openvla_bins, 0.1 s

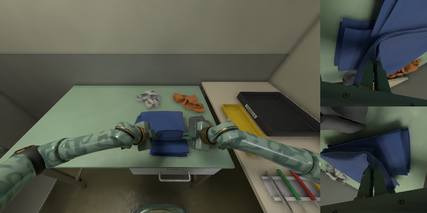R 124 147 524, -46 25 85, -21 90 -38, 5. L -24 147 527, 44 25 86, -21 -90 37, 5. Base. Head 0 45. Camera 1378, 0 -71 -71

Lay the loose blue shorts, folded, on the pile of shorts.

128 134 129 130 128 128 10 128 134 129 129 128 128 11 128 128 128 128 128
